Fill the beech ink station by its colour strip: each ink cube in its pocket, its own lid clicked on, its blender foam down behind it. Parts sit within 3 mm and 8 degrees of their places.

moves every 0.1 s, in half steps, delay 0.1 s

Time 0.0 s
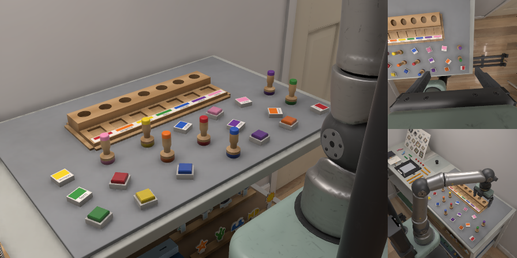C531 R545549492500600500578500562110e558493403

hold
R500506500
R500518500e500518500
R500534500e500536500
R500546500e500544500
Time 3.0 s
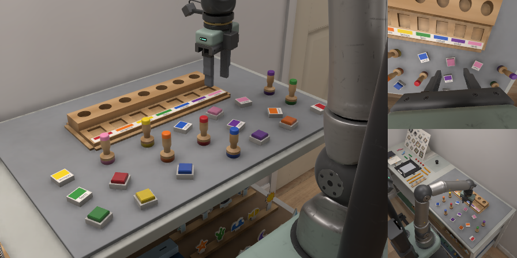C531 R512603475500600499560501580054e553511402

R500512500
hold
hold
hold
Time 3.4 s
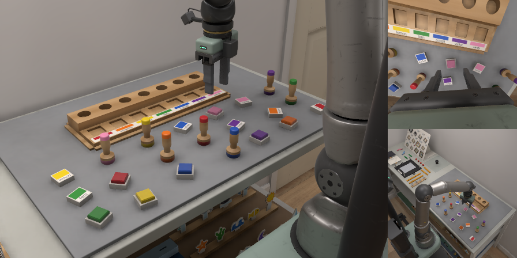C531 R512607475500600499559500581054e553511403

hold
hold
R500514500
R498528499
R497540497
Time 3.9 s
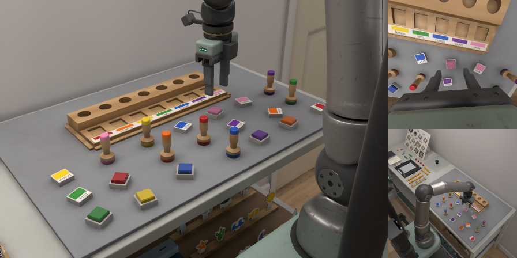C531 R512609475500600500559500581054e552511404

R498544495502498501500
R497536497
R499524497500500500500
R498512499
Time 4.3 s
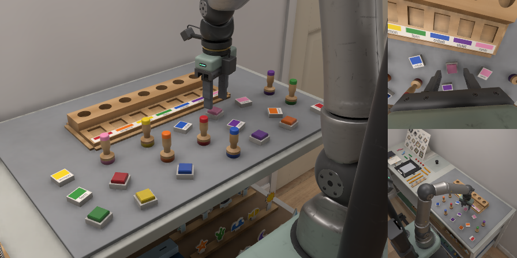C531 R511617474500600500558500581054e550512406

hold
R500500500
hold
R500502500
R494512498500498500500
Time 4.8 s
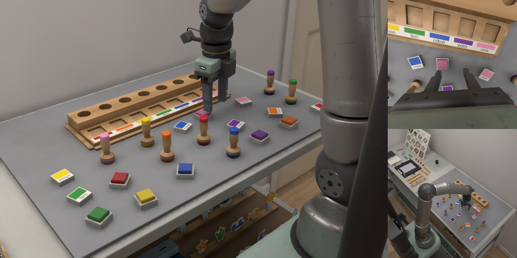C531 R511618474500600500558500581054e550512407

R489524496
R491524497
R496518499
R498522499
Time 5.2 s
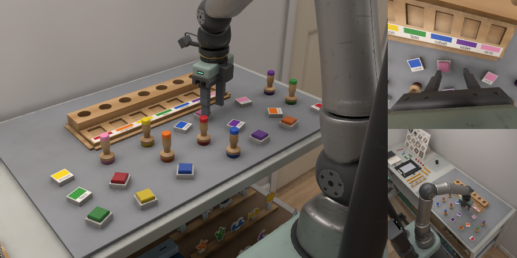C531 R510621474499600500558500582054e548513409

R498522499501500498468
hold
R499522502
hold
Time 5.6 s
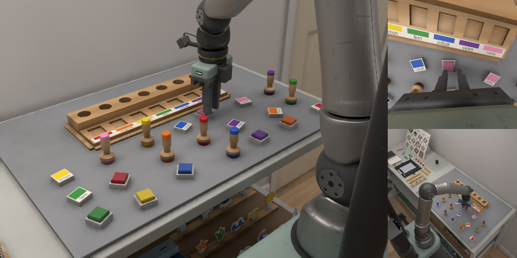C531 R509621473499600500557501582023e548513409

hold
hold
R507508505
R506490507501502496531
